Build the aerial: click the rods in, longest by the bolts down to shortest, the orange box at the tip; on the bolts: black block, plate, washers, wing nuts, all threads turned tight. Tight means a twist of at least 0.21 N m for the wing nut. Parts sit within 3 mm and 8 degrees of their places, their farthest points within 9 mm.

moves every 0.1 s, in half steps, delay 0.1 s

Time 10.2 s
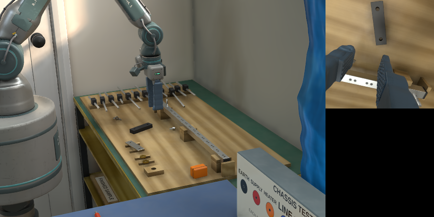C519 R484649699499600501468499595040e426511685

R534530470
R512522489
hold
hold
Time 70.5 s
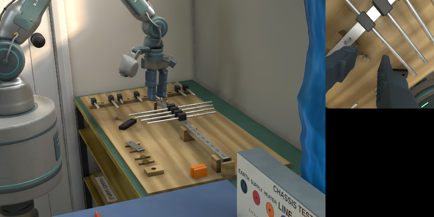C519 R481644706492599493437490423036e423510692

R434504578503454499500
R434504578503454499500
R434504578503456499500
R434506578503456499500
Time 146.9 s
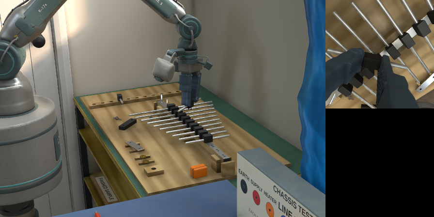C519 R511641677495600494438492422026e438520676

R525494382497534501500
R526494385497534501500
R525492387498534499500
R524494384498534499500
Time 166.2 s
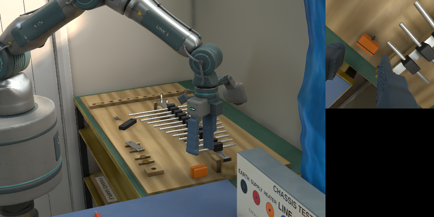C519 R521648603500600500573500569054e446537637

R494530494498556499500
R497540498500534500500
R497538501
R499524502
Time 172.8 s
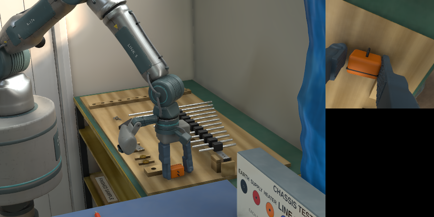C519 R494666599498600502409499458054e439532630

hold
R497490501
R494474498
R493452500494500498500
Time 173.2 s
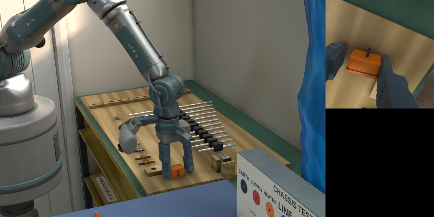C519 R494665599498600502409499458054e439532630

R493436503484500492500
R496444507473500487500
R494466508467500485500
R493488507465500484500
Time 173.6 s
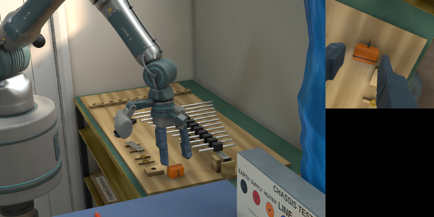C519 R493655599504599489409499458054e433523636

R494496508465500484500
R494496508466500482500
R495494511468500483500
R493496510471500486500
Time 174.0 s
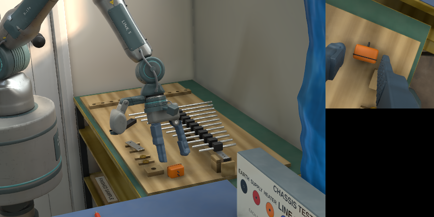C519 R492655601514593466409499458054e431518643

R494494508471500486500
R494494506469502485500
R494492508462502482500
R493492510452500478500
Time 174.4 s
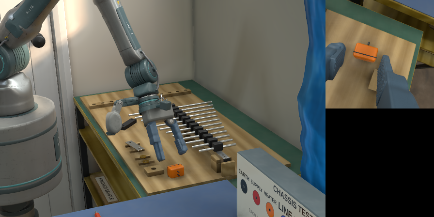C519 R491654602523582448409499459054e433517649

R497500512457498479500
R499516509474498485500
R498520503490500493500
hold
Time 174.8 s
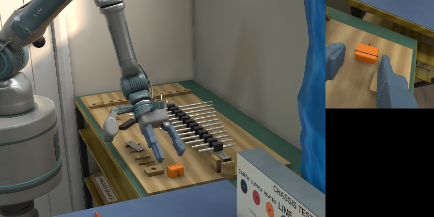C519 R490656604532565431409500458054e440523656

R497500501
hold
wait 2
R498498499
R502504489
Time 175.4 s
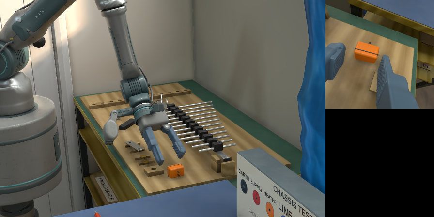C519 R490657604532564430409500459054e442525656

R506510480
R510518473
R514520476498498499500
R513518480
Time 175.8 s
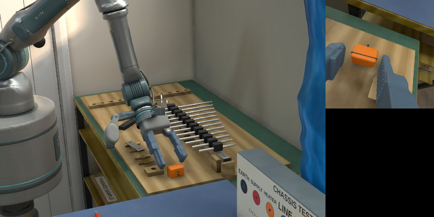C519 R491659601532564430409500459054e443528653

R510514485
R508506491
hold
R499498502500500500500
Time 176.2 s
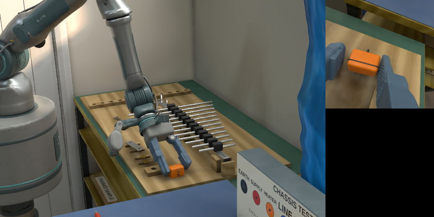C519 R494663597532564430409500458054e446532650

R496496502500500500476
hold
hold
hold
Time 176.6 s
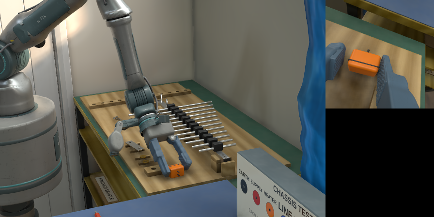C519 R494663597532564430409500458049e446531650

hold
hold
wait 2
R499476502
R500454500502504501500
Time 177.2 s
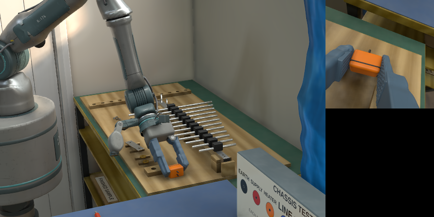C519 R494663597532564430409500458041e446531650

R504444501509522501500
R512450503518540505500
R521464509526554505500
R521478512529560503500
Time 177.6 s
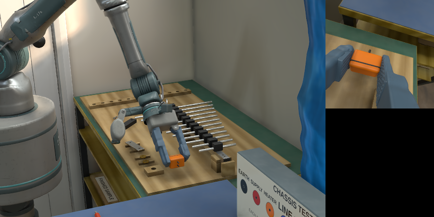C519 R495654597522568430404501471041e441525653

R521490512531564501500
R522492514535568497500
R525492517538574494500
R528490519538578487500
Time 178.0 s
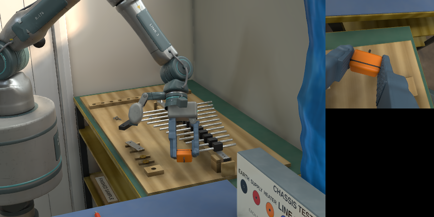C519 R500651599493582443401501514041e443528652

R532490521535578483500
R533490519534578477500
R534488518530578472500
R535488516525578469500
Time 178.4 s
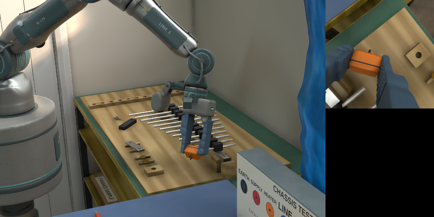C519 R507649603480594474422501563041e446534645

R538488515522578467500
R539488517517578463500
R540486512513578463500
R541484510507578461500
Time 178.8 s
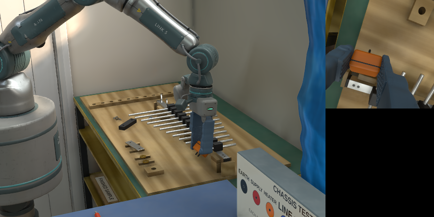C519 R516648605494600496466501594041e444534639

R541484508502578461500
R541484508496578459500
R539484507490576460500
R534484506486566467500
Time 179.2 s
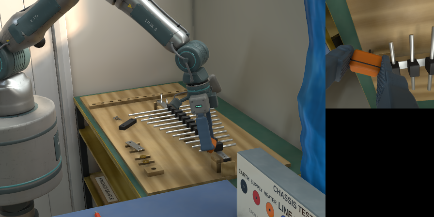C519 R524645607519598495521501598041e440528641

R528486504486558474500
R525488502487554477500
R523488501484552477500
R522488503482550481500
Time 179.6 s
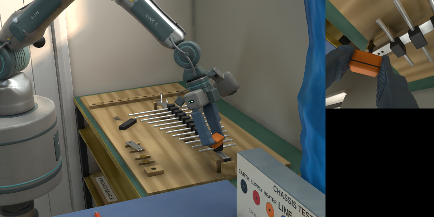C519 R531643607531592475560501580041e440525647

R522488503481552482500
R525492502476560482500
R524496499474560481500
R516516501480542487500
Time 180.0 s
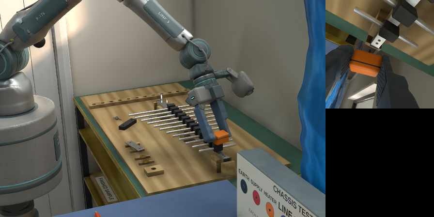C519 R536641607528583452585501552041e445529655

R506528499490520493500
R497522501
hold
hold
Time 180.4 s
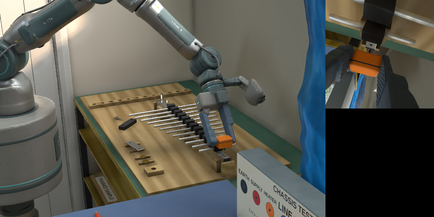C519 R538646607522577440594500535041e451537658

hold
R498500499
R498508499498500499500
R498516496
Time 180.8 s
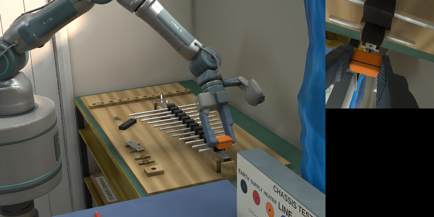C519 R538646607522577440594500535041e451537658

R497518498498500499500
R497514498
R497510501
R497508501
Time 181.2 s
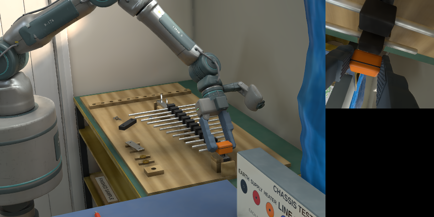C519 R538650606523576439594500535041e452539658

hold
hold
hold
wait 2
R498508499
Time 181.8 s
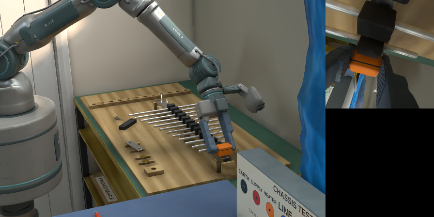C519 R538651606523576439594500535041e453540658

R501520496
R502528494
R501532496
R501534496
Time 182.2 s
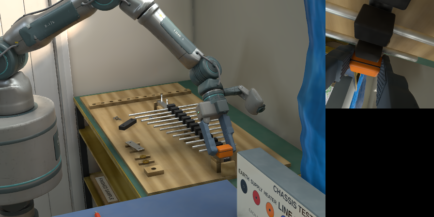C519 R539652606522575438594501534041e454542658

R501530496
R499520497
R498508499
R497498501
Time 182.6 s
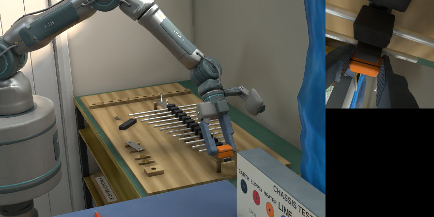C519 R539652606522575438594501534041e454542658

R496490502
R496488502
hold
hold
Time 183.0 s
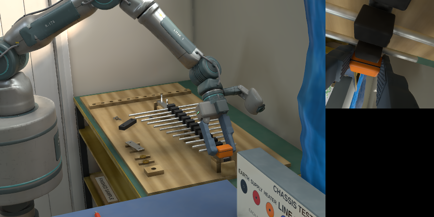C519 R538652606523576439594500534041e453541658

hold
R498494503
R498496503
R498502503
R498504503501500498512
hold
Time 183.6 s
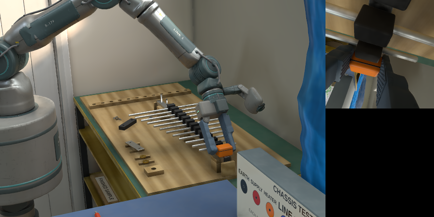C519 R538652606523576439594500534041e453540658

hold
R497500501500500500500
R497488505
R495468511
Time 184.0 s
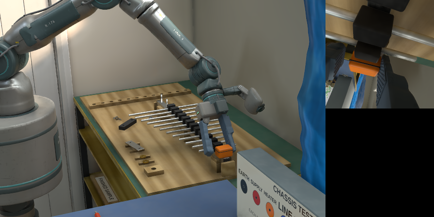C519 R539652606523576439594499535054e453541658

R484450528501494506500
R469446544502482516500
R451460559502472526478
R440478568503464531500
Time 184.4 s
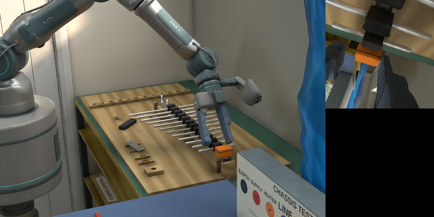C519 R536645611523577441592503539054e449534660

R434494574506460535500
R432500577506458535500
R433502580506456535500
R431500579506456535500
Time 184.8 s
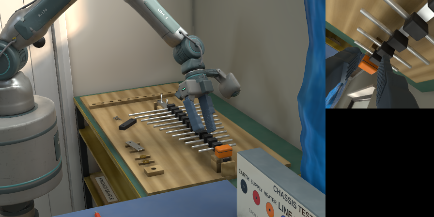C519 R524643625520583448576520562032e442524665

R432500577508456534500
R432500577510456533500
R434500578509454530500
R433500580510454528500
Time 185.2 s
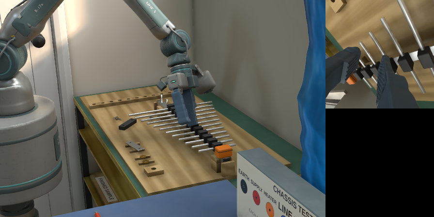C519 R511643641515589458547531583032e435517670

R431500579511454527500
R432500577511452527500
R432500577511452524500
R433500580512452522500
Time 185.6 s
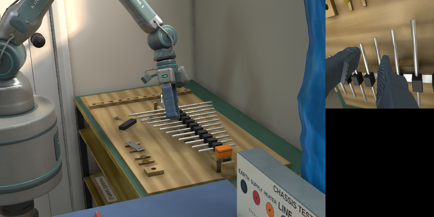C519 R498643656511594468512531594032e429511674

R431500579513450523500
R432500577514450522500
R432500577514450519500
R434500578515450517500
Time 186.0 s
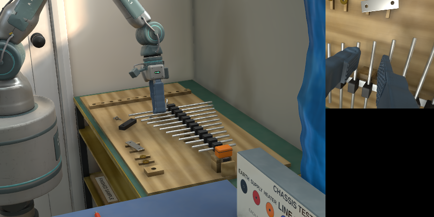C519 R485644672506597478475522594032e422507678

R433500580515450517500
R434500578516448515500
R432500577517448514500
R432498577518448512500
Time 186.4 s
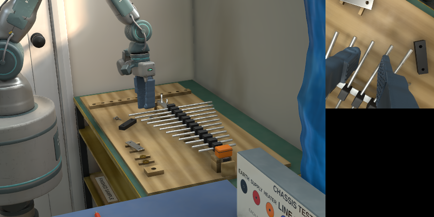C519 R472644687501599489442510581032e416504683

R435506577517450511500
R438520572518454509500
R451540556513464509500
R470556535510476507500
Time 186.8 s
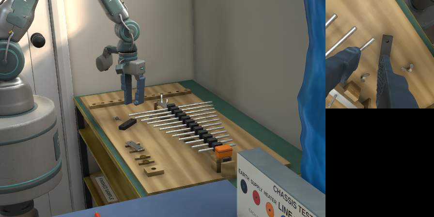C519 R459646703496600499417497556032e412502687

R483562518505488503500
R492556504
R496536499
R498516499
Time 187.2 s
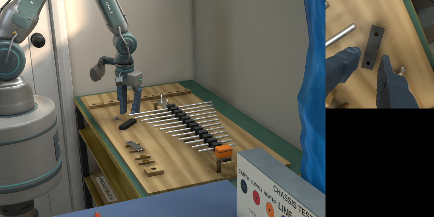C519 R455657708493600503412493546032e420508692

hold
hold
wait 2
R499498497
R501498496
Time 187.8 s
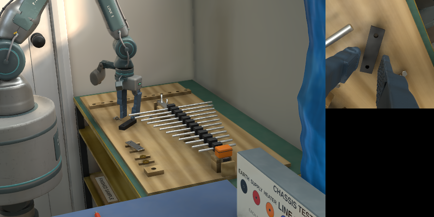C519 R455660708493600503412493547032e422509692

hold
hold
hold
R499514502
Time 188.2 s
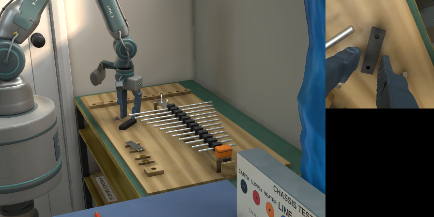C519 R455660707493600503412493547032e422509692

R501528503500498500500
R502538501
R503532499
R499520497
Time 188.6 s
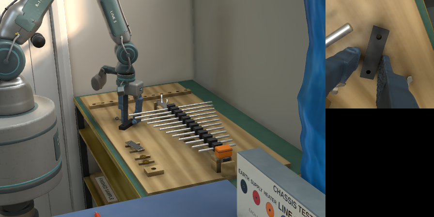C519 R456664708493600503411493546032e426513694

hold
hold
R498504499500500500480
hold
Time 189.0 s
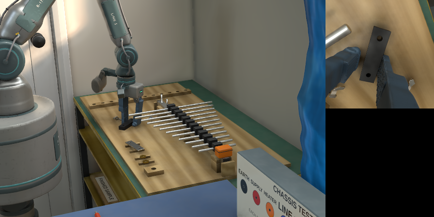C519 R456666708493600503411493546032e428514694

hold
hold
hold
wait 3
R498482499
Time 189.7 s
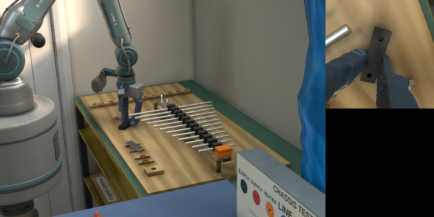C519 R456666708493600504411492546022e428514694

R498458499
R500422500
R506402502500494500500
R527412503499480497500
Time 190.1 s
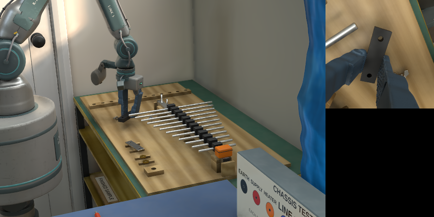C519 R456656708494600503411493546022e422509692

R548438508499466497500
R563466510499458497500
R566480513499456497500
R563486510498454496500
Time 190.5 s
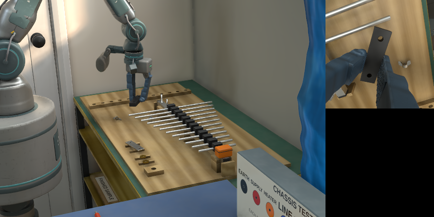C519 R466645709494600502403494524022e416505689

R563486510499454494500
R564486511501454496500
R564488511501456496500
R563488513501456496500
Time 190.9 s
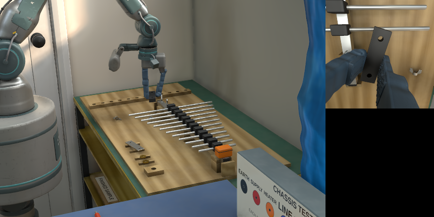C519 R479643712496600500400496492022e420508691

R557490511501458496500
R543500507501470496500
R527512503502482497500
R509512501501492498500
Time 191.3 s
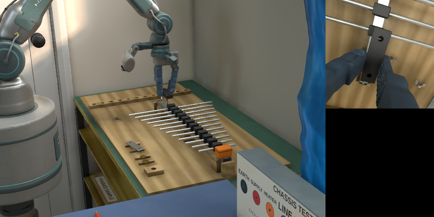C519 R489642714498600500405498468022e425512692

hold
R498498499
hold
hold
R492498516499500502500
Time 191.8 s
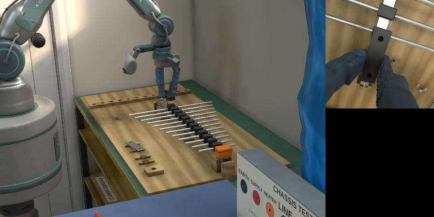C519 R491644714499600500406499465022e427513692

R486498536499502504500
R480498549497502508500
R481502547499502509500
R486508532
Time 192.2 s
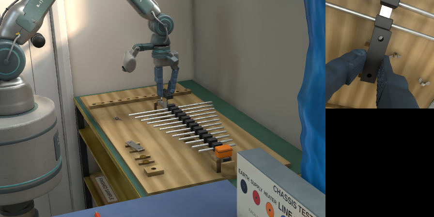C519 R489644719496600499406496466022e427514695

R494514513
R499512502
R498510499
hold
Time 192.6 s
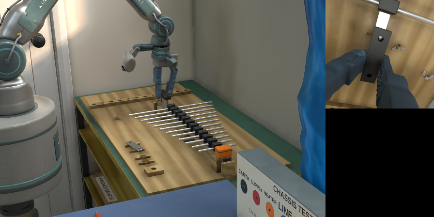C519 R487646724494600499406494466022e428516698

hold
R498498499
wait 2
R498512499
R498524499
